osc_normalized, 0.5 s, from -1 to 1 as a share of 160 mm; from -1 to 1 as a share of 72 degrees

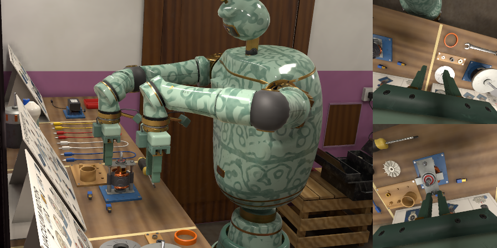R 527 0 116, 0 -1 -100, 0 100 -1, 15. L 462 247 170, 0 1 -100, 0 100 1, 41. Base. Camera 827 1400 682, -34 -89 -30, -94 34 7

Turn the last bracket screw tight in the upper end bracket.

[0.037, -0.128, 0.002, 0.000, 0.000, 0.000, 0.77, 0.000, 0.000, 0.000, 0.000, 0.000, 0.000, 0.26, 0.000, 0.003, 0.002]
